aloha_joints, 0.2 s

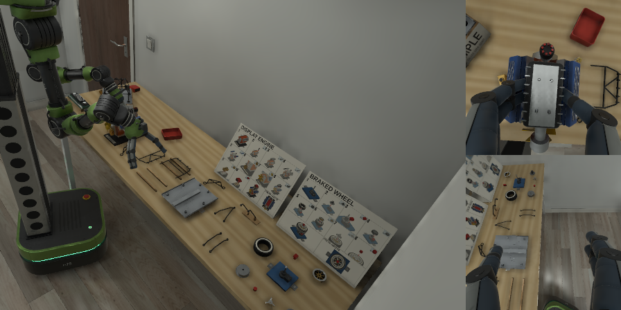R joints 57 5 128 37 -90 95, 401 -606 341, 30 -57 -77, -88 -47 0, 126, tips 0 -75 146, 12 74 147, -12 74 147. L joints -34 -17 124 8 -63 137, 405 34 166, 35 14 -93, 37 -93 0, 48, tips 0 33 145, 12 -32 146, -12 -32 146. Torso joints 737. Base. Camera 185 -1602 1153, 40 69 -60, 91 -39 16
[-0.602, -0.290, 2.158, 0.135, -1.097, 2.398, 0.38, 0.000, 0.033, 0.145, 0.012, -0.032, 0.146, -0.012, -0.032, 0.146, 0.994, 0.084, 2.230, 0.643, -1.563, 1.652, 1.00, 0.000, -0.075, 0.146, 0.012, 0.074, 0.147, -0.012, 0.074, 0.147, 0.737, 0.000, 0.000, 0.000]

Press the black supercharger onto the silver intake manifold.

[-0.600, -0.291, 2.131, 0.139, -1.075, 2.392, 0.26, 0.000, 0.006, 0.136, 0.012, -0.011, 0.141, -0.012, -0.010, 0.140, 0.992, 0.085, 2.229, 0.642, -1.563, 1.653, 1.00, 0.000, -0.075, 0.146, 0.012, 0.074, 0.147, -0.012, 0.074, 0.147, 0.737, 0.000, 0.000, 0.000]
